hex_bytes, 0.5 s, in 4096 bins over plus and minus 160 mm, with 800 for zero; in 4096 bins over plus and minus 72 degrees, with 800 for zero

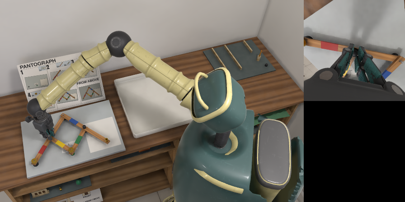R -519 1429 925, 0 100 0, 40 0 92, 14. Base. Camera 1497, 1 78 63, 100 -1 0

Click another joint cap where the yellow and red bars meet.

800800774800800800ED3800800800
